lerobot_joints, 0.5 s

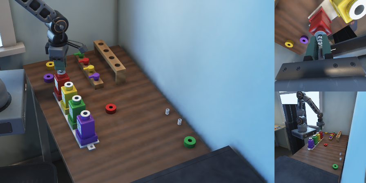R joints -24 2 138 0 40 39, 325 116 915, 0 0 -100, -26 -96 0, 13. Torso joints 458. Base. Camera 338 -1093 1728, 19 76 -62, 98 -21 5
{"j1.pos": -23.6, "j2.pos": 1.6, "j3.pos": 138.4, "j4.pos": 0.1, "j5.pos": 39.8, "j6.pos": 38.7, "grip.pos": 13, "t1.pos": 458.1, "forward.pos": 0.0, "left.pos": 0.0, "turn_left.pos": 0.0}

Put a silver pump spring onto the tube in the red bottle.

{"j1.pos": -23.6, "j2.pos": 3.5, "j3.pos": 139.0, "j4.pos": 0.1, "j5.pos": 37.2, "j6.pos": 38.7, "grip.pos": 10, "t1.pos": 458.1, "forward.pos": 0.0, "left.pos": 0.0, "turn_left.pos": 0.0}
